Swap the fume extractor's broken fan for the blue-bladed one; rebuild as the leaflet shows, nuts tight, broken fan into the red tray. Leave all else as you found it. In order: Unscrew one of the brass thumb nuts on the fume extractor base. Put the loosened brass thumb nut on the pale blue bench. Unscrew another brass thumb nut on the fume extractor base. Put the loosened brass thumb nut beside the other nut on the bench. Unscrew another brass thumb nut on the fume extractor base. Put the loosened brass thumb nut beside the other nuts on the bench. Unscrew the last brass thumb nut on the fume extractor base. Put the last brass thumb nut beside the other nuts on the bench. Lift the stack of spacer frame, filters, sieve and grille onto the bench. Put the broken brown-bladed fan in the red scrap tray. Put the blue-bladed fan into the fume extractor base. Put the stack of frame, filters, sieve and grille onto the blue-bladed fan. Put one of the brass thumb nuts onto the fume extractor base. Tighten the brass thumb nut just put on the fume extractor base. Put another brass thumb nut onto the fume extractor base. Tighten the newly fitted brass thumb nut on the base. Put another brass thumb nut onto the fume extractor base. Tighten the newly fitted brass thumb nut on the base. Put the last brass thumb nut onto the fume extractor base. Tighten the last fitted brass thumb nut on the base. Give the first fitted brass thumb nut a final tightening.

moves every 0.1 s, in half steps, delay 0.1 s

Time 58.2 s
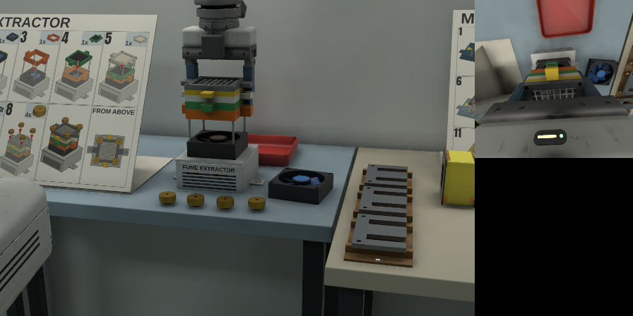C518 R494555500500600500596500474079e445437448

R500460500
R500472500
R500486500
hold
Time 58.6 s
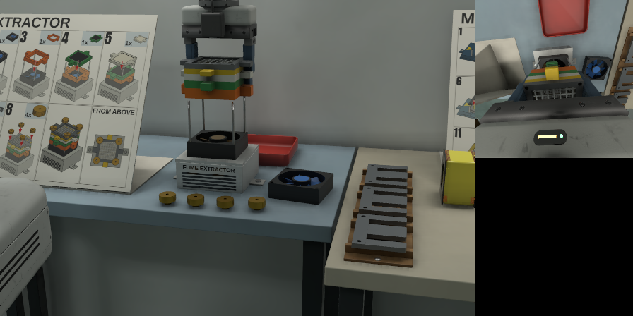C518 R494549500500600500596500474079e443436445

hold
R507480504
R520466507
R545474514
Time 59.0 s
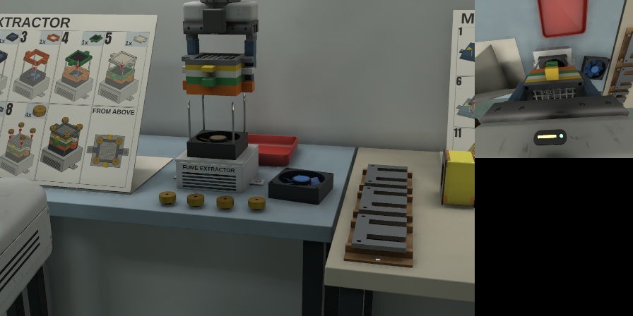C518 R495547500500600500596500474079e443436445

R570496522
R591514532
R600520534
R602522534
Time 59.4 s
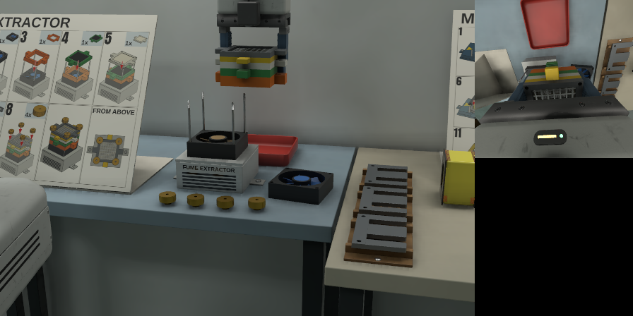C518 R510546505499600500596501474079e450440449

R604522535
R601530535
R595540533
R580562526
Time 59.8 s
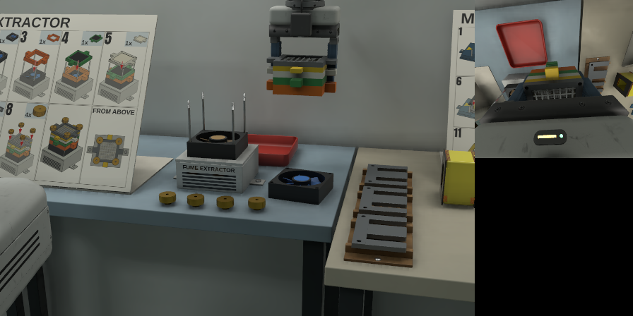C518 R531552512499600500596501474079e465454457

R564580520
R538598514
R518604507
R504596501
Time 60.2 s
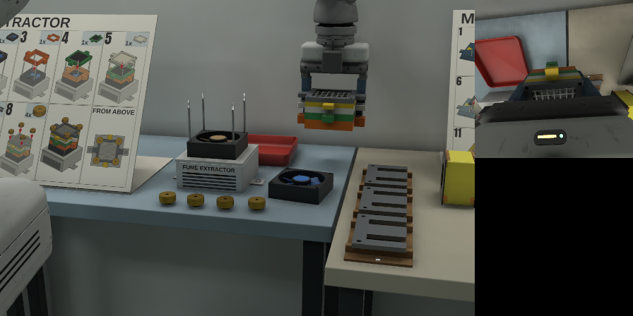C518 R543572516499600500596501474079e478473465

R500582500
R498558499
R497536500
R498514499
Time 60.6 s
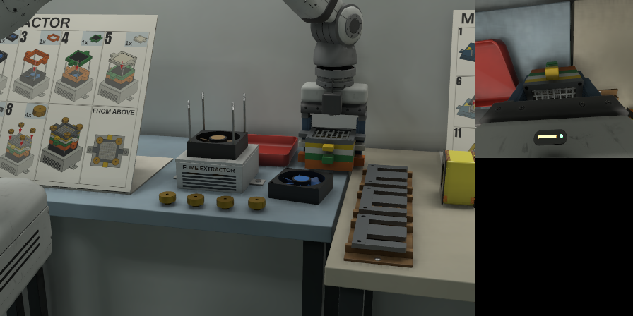C518 R543585516500600500596500474079e480479467

hold
hold
hold
R500502500500500500514
hold
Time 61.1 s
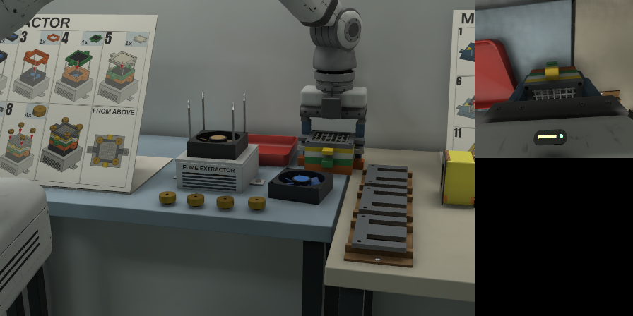C518 R543586516500600500596500474079e480480467

hold
hold
R500494500
R500476500
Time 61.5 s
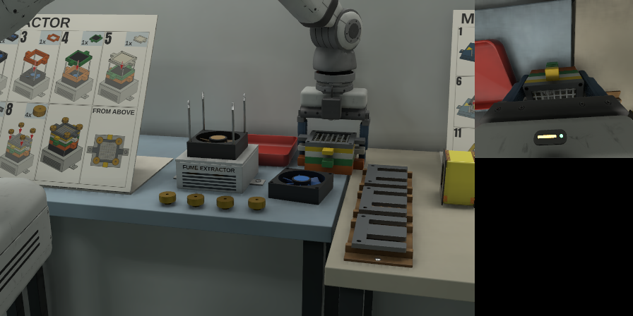C518 R543586516500600500596500474093e480480467

R500452500
R498422499
R494404498
R476404491
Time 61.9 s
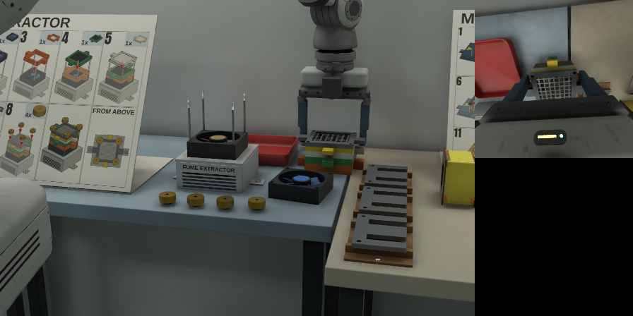C518 R543572516500600500596500474093e477472464

R454414480
R431430471
R414444462
R404452459
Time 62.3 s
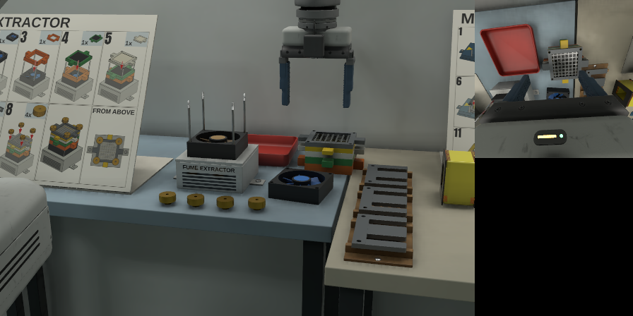C518 R532558511500600501596500474093e470460460

R403454458
R403454458
R403456458
R405458457
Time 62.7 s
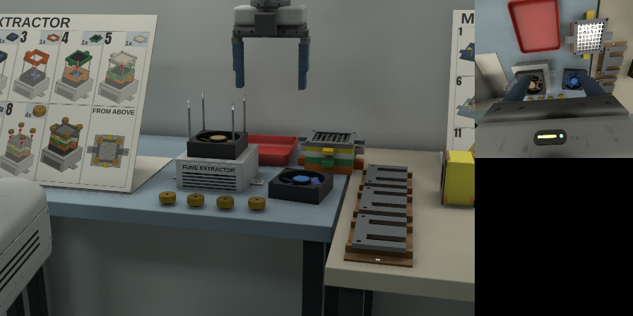C518 R512549503500600501596500474093e455444451

R407468459
R423508467
R446552478
R473584488
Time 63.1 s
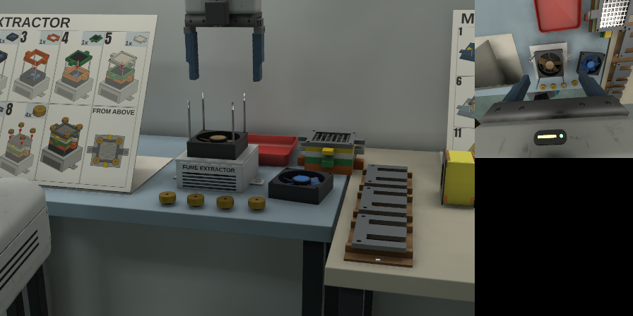C518 R495546495501600501596500474093e442434442

R493592496
R498586499
R500576500
R500556500
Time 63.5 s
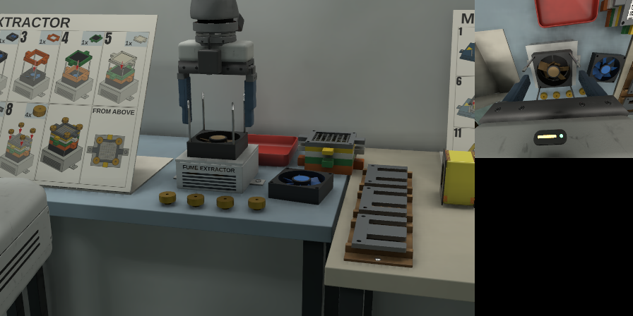C518 R493564494500600500596500473093e447438448

R500536500
R500516500
hold
hold
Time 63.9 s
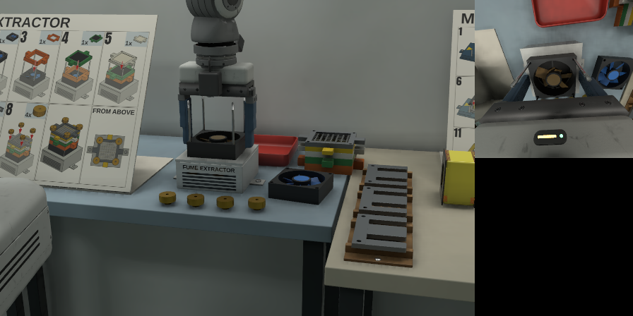C518 R493571495500600500596500473093e451442452

R498500499500500500460
R498500499500500500460
R500500500500500500460
R500498500500500500460
R500500500500500500460
R500500500500500500490
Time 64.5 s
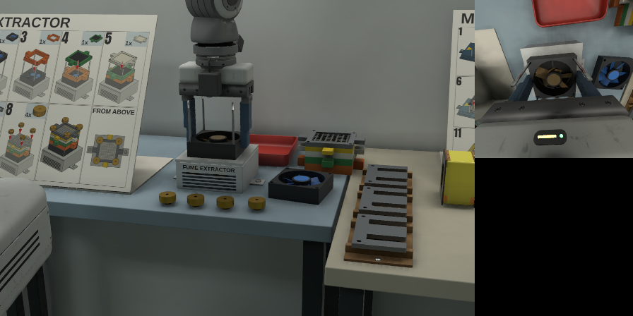C518 R493571494500600500596500473079e450442452

R500496500500500500490
R500478500500500500490
R500458500
R500442500
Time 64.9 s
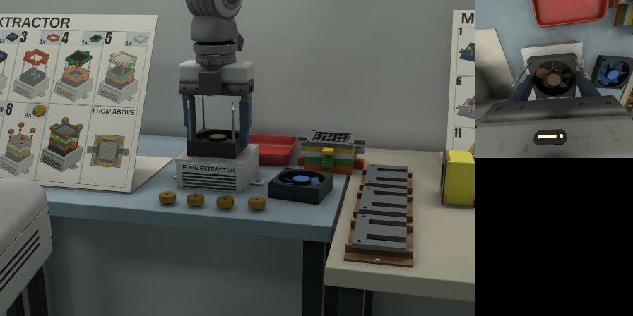C518 R493570495500600500596500473079e450441451

R500434500
R502430501
R501430498
R501440498
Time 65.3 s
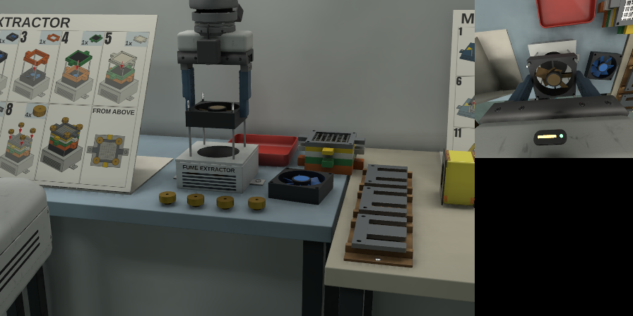C518 R493555495500600500596500474078e443435444

R500454500
R502474501
R500490500
hold
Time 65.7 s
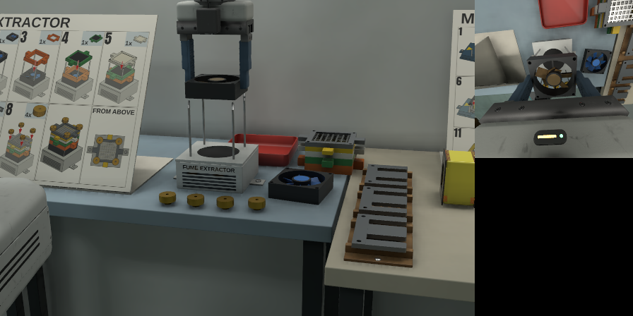C518 R493547494500600500596500474078e440433442

hold
R505494509500488500500
R514488524500476500500
R527490546500460500500
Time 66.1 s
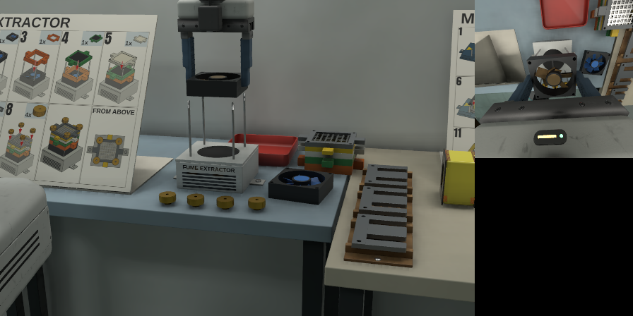C518 R494546496500600500598500479078e441433442

R537496565500448500500
R544500581500438500500
R548502589501432498500
R549514591501422498500
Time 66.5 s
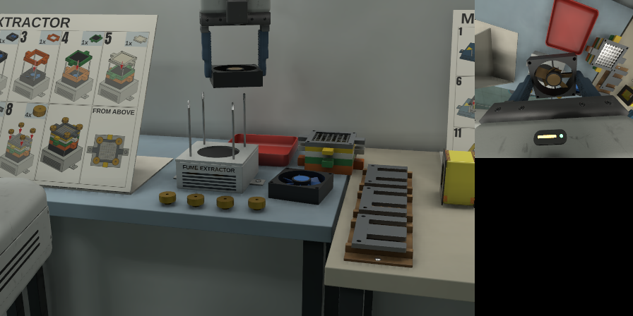C518 R501545510500600500598501517078e446439450

R547530584500416500500
R537558568500410500500
R527580549501410498500
R515592526501418498500
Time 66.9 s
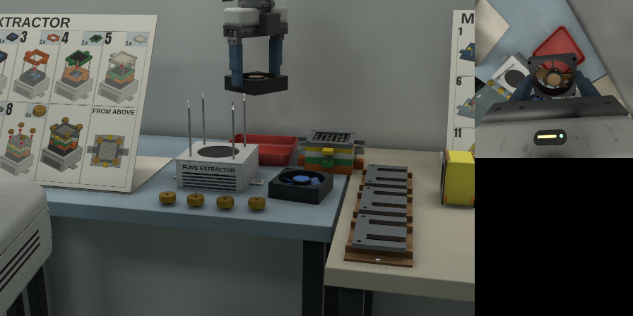C518 R510554525499600499571501571078e455451463

R505590509501430498500
R500574500503448500500
R500550497502464501500
R501524498500482500500
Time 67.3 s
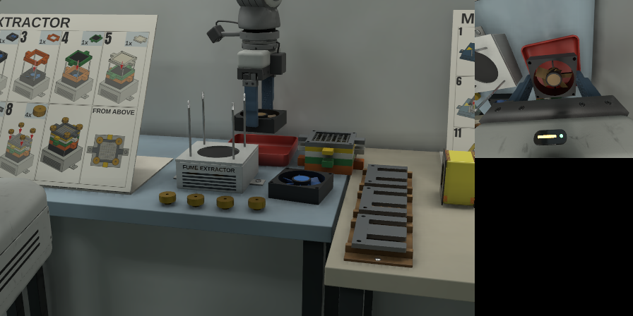C518 R512570528500600500532500595078e460460469

hold
hold
hold
R499512502500498500500
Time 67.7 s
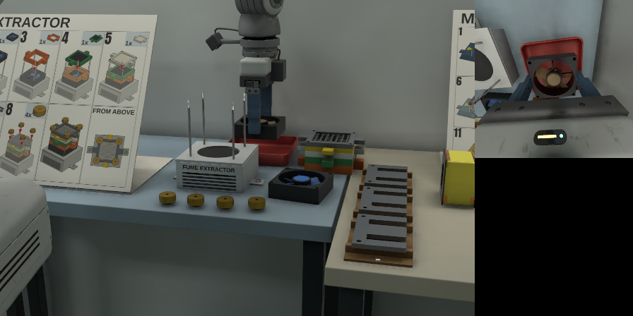C518 R512572528500600500527500596078e461462470

R497528503500496500500
R499538502500496500500
R500540500
R498534499
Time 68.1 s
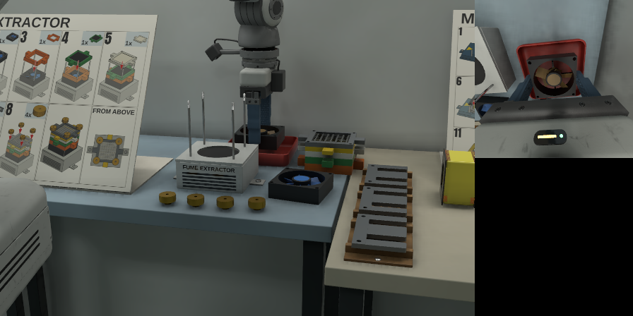C518 R511578528500600500525500597078e462464472

R498524499
R498512499
hold
hold
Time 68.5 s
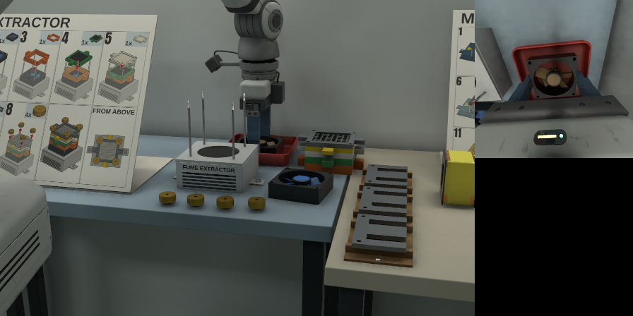C518 R511583528500600500525500597078e463467473

R500502500500500500510
R500502500500500500509
hold
hold
R500494500
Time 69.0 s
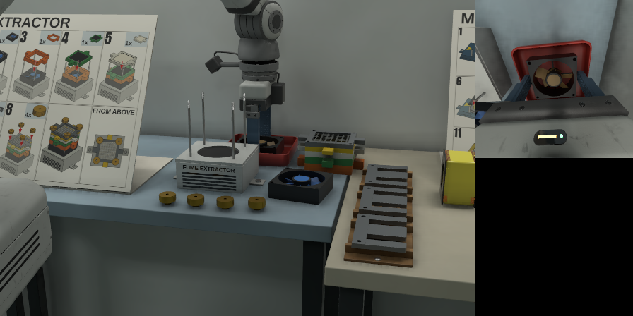C518 R511583528500600500525500597087e463467473

R500478500
R500456500500500500510
R500430500
R501410498
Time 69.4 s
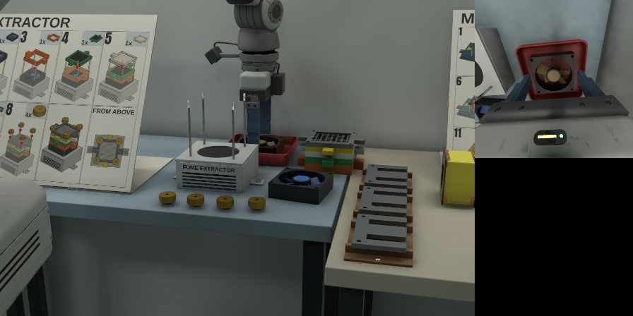C518 R511577528500600500525500597087e462465472

R503396497500502500500
R502394491500508500500
R509402471500530500500
R517418446500554500500
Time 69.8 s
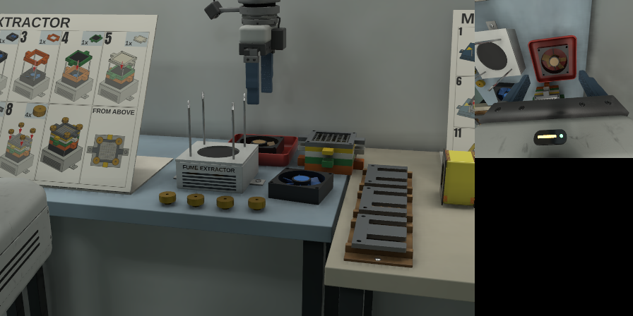C518 R512556527500600501529499596097e458455466

R524450418499580502500
R528482404499596502500
R529504397499602502500
R529512397500604500500
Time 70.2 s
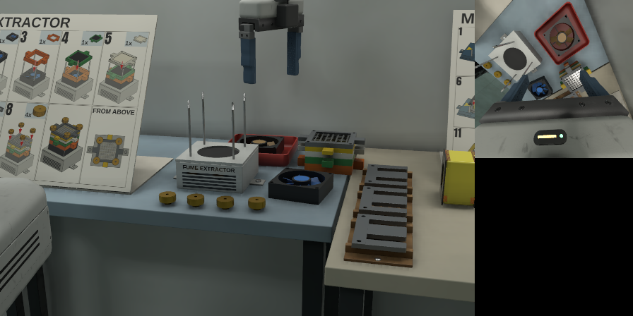C518 R517548510500600500578500563097e456447455

R529518397500604500500
R529526399500602500500
R527544408500594500500
R523562420500580500500
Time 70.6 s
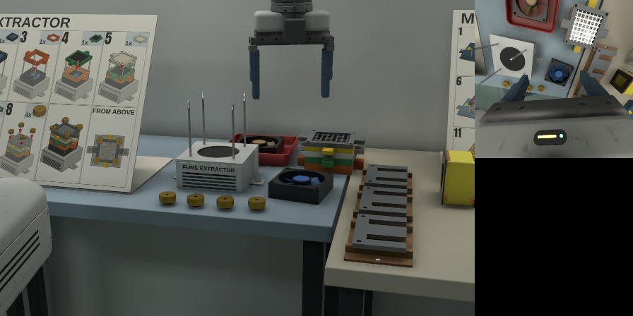C518 R522552489500600501600500494097e458443445

R515580445497556500500
R509588468497534500500
R503576487
R500552494500504500500
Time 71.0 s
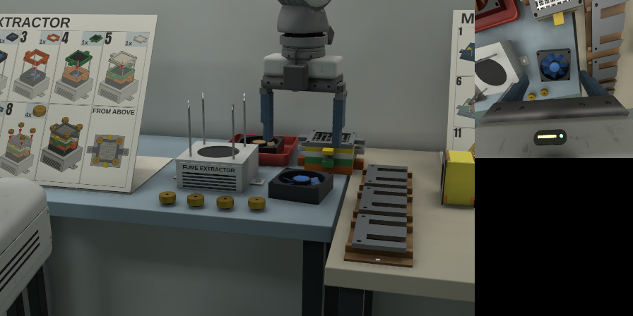C518 R525569479500600500591500459097e465447444

R498526499
hold
hold
hold
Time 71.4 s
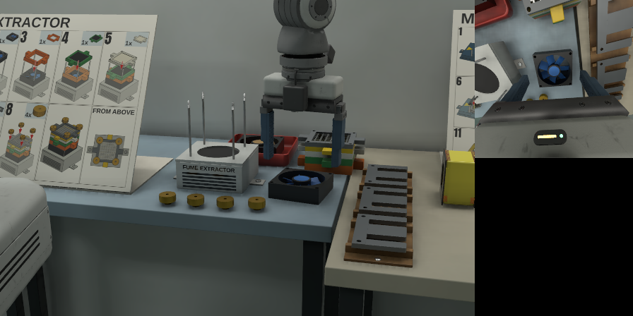C518 R525574478500600500591500458097e468450445

hold
R500512500500500500494
R501524498
R501536498
R503540500
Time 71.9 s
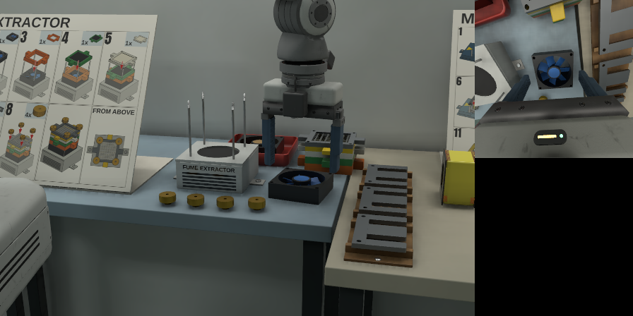C518 R525577478500600500591500459091e469451446

R500536500
R502524501
R500512500
hold
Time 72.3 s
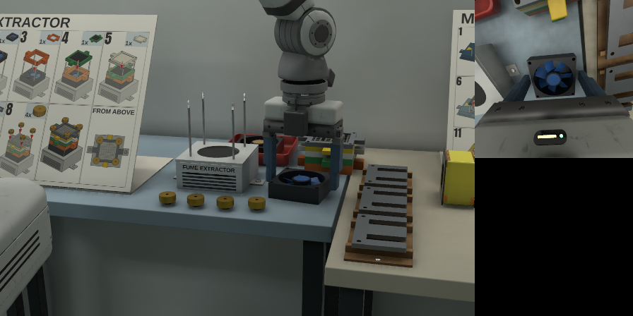C518 R526583478500600500591500459091e473455448

hold
R498498499500500500460
R498498499500500500460
R500500500500500500460
R502500501501500498460
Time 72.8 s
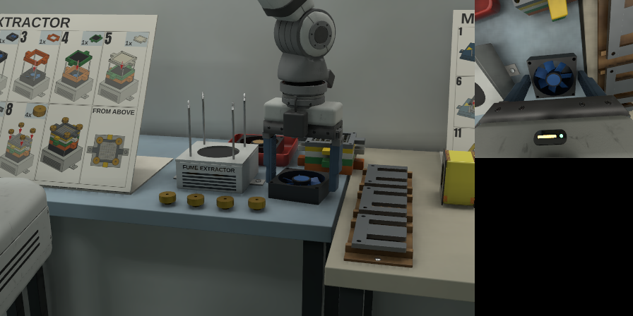C518 R525583478500600500591500459086e473455448

R500500500500500500460
R500500500500500500490
R500498500500500500490
R500484500500500500490
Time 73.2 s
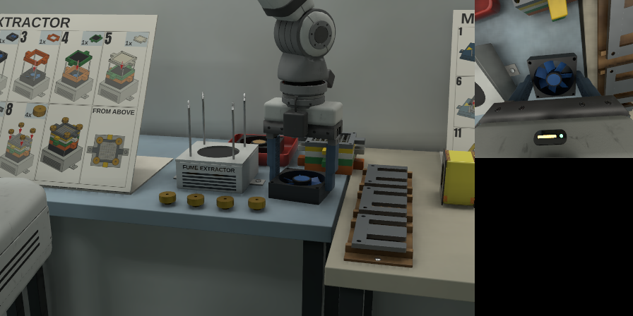C518 R525583478500600500591500459079e473455448

R500468500
R500460500
R500464500
R502476501
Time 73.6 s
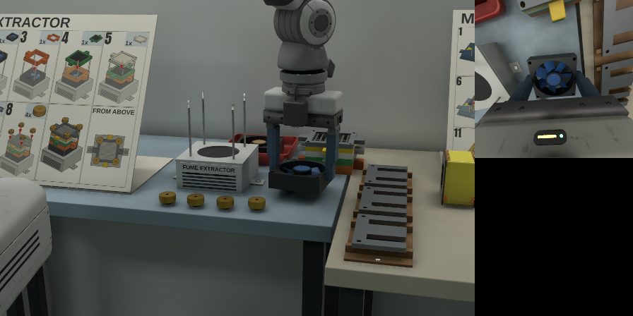C518 R525577478500600500591500459079e470451446

hold
hold
hold
R498478499500498500500
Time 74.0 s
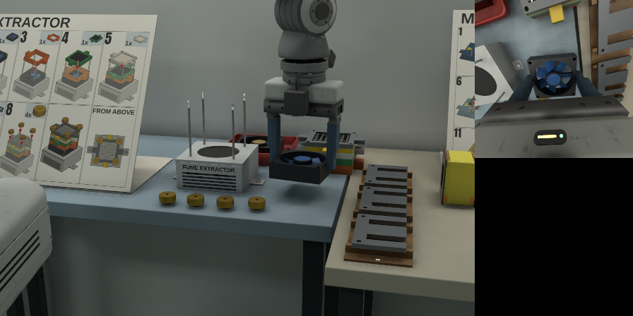C518 R526575478500600500591500459079e469451446

R498452499500496500500
R497420500500496500500
R492402504500494500500
R474396515500492500500
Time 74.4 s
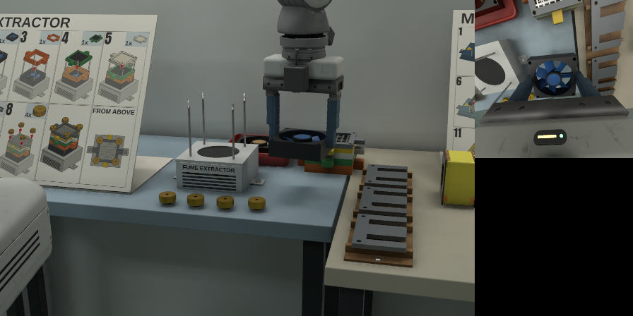C518 R525561478500600500592500461079e463444442

R454404524500490500500
R431426533500492500500
R414446540500492500500
R406462547500492500500
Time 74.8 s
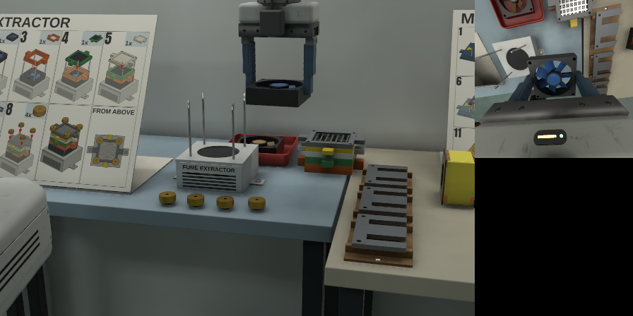C518 R514546484501600500594500467079e452438439

R406474547499492502500
R417494540500494503500
R433512533502494501500
R462528520502494501500
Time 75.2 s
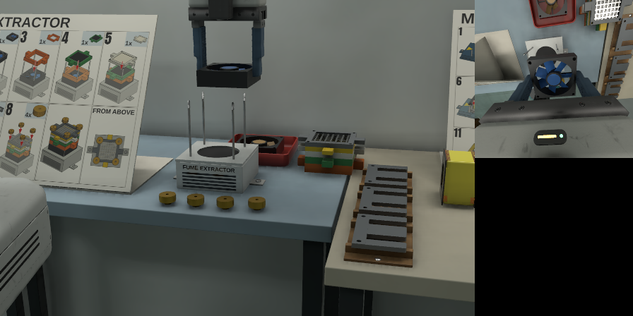C518 R496542493500600500596500471079e441433439

R484534507
R497530500
R500518500
R500508500
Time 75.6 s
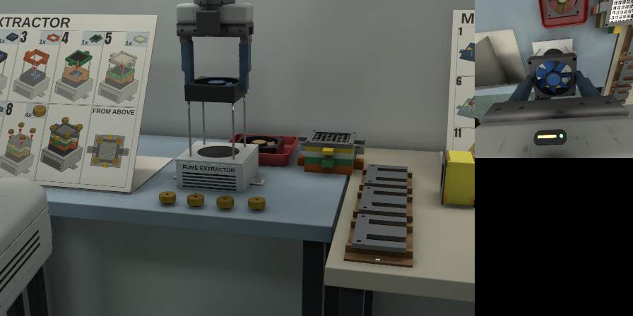C518 R493549494500600500596500474079e441434442

hold
hold
hold
R500516500
R500532500
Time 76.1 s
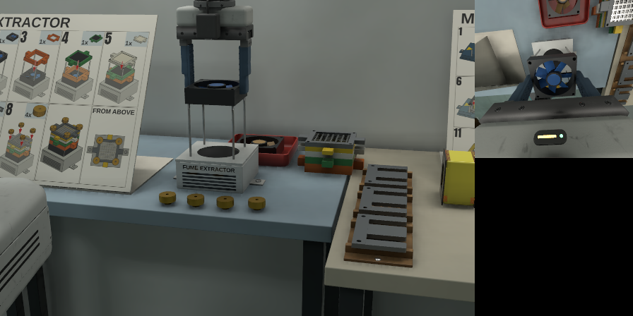C518 R493549494500600500596500473079e441434442

R500546500
R500548500
R498550499
R500550500
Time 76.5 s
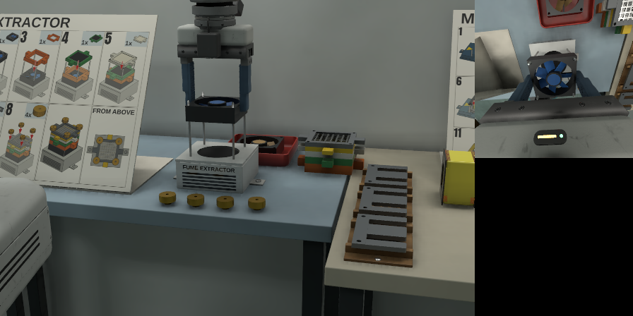C518 R493559494500600500596500473079e446437447

R500550500
R500546500
R500536500
R498524499
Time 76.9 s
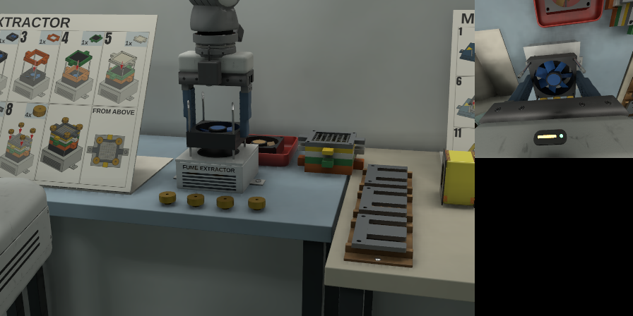C518 R493568495500600500596500473079e449441451

R498512499
hold
R500502500
hold
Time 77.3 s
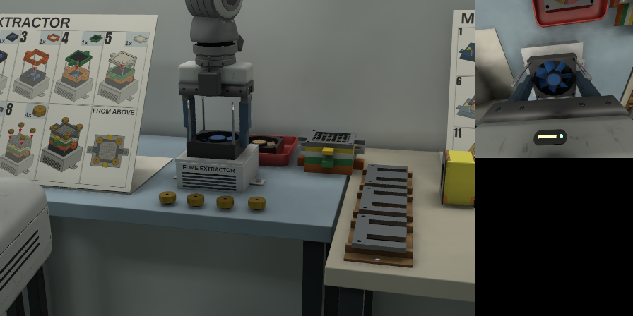C518 R493571494500600500596500474079e450442452

hold
hold
R500502500500500500515
hold
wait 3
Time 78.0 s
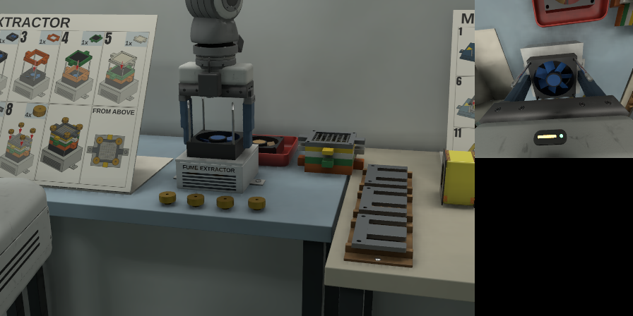C518 R493571495500600500596500473093e451442452

hold
R500490500
R500470500
R500444500
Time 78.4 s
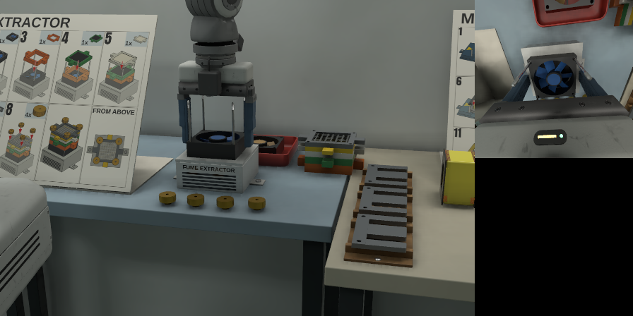C518 R493570495500600500596500473094e450442452

R500422500
R503410500
R504406501
R518418507
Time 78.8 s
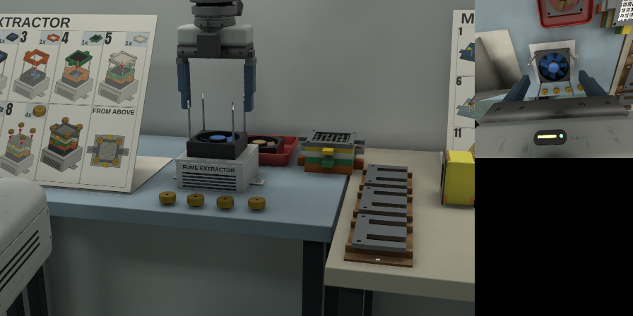C518 R493554494500600501596500474094e444436445

R543440518
R569474529500500500503
R583506538
R589526540
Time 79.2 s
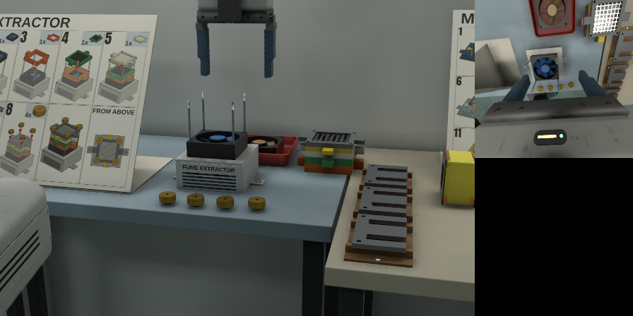C518 R503544499500600501596500474095e444435443

R590532539
R592534540
R592534540
R592534540
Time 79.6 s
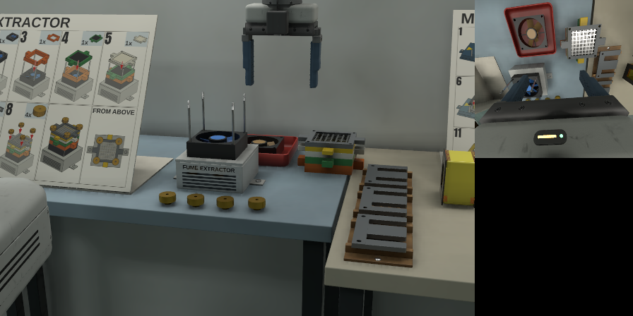C518 R522550507500600500596501474097e458446452

R590534539
R580542533
R563556527
R541562519
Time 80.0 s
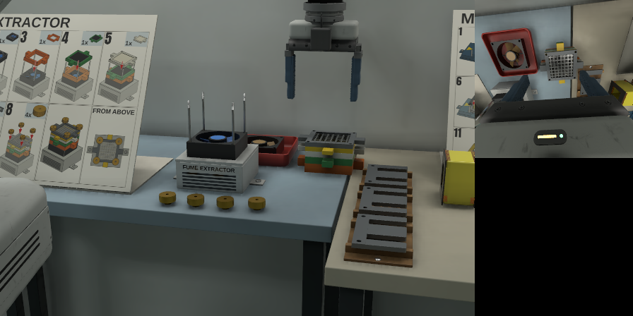C518 R540560515499600500596501474097e474465462

R521554510
R507534504
hold
R500502500
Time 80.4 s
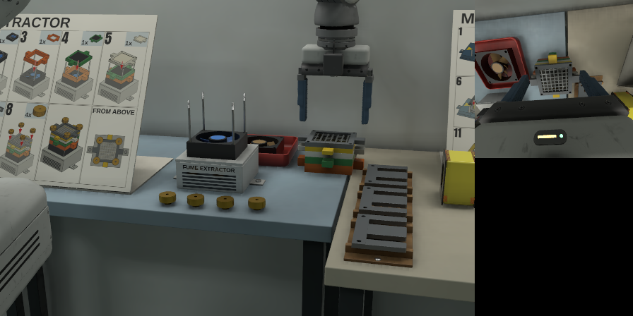C518 R543568516500600501596500474097e477471464

hold
hold
R500514500500500500495
R500528500
R498540499
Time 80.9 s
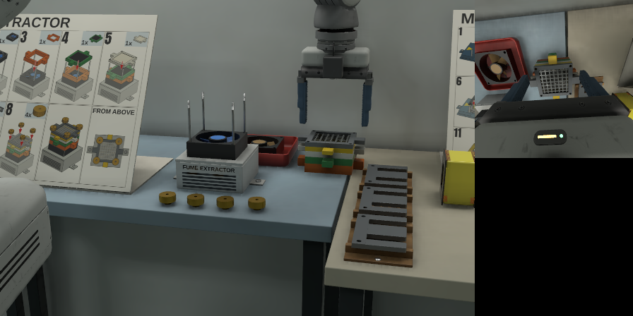C518 R543569516500600501596500474097e477471464

R500544500
R500552500
R500556500
R498548499
